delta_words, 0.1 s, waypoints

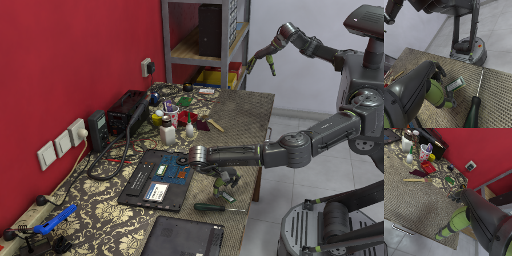R 311 661 1585, 0 100 0, -96 0 29, 96, tips 15 -12 123, 21 106 124, 4 106 125, -13 107 122, -28 104 102. L 103 860 978, 3 100 1, -78 3 -62, 26, tips 16 -18 107, 16 -75 108, 6 -44 74, -10 -40 66, -22 -39 59. Camera 880, -1 52 86, 100 2 0

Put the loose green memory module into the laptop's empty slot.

R right 0 L right 3 down 14 near 7 tipaway 0 open 1t500500500i500500500m500500500r500500501l501500501
